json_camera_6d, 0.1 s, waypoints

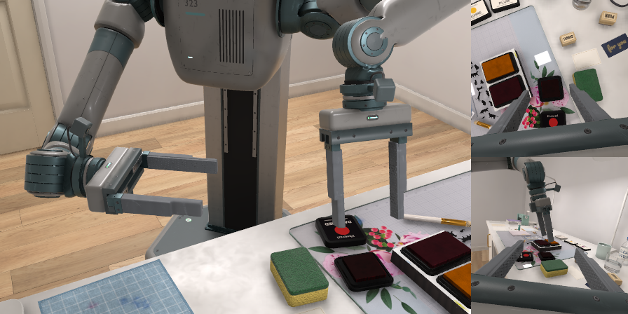R -51 45 774, 99 7 -13, -15 49 -86, 110. L 205 88 762, 8 98 17, -97 11 -19, 86. Camera 565, 0 -87 -49
{"right": {"position": [-0.051, 0.045, 0.774], "rotation": [-0.005, -0.870, -0.493, -0.152, 0.488, -0.859], "gripper": 0.110}, "left": {"position": [0.205, 0.088, 0.762], "rotation": [0.209, 0.150, -0.966, -0.975, 0.111, -0.194], "gripper": 0.086}}

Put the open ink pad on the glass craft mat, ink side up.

{"right": {"position": [-0.051, 0.045, 0.774], "rotation": [-0.006, -0.871, -0.491, -0.151, 0.486, -0.861], "gripper": 0.110}, "left": {"position": [0.204, 0.070, 0.759], "rotation": [0.209, 0.152, -0.966, -0.974, 0.116, -0.192], "gripper": 0.086}}
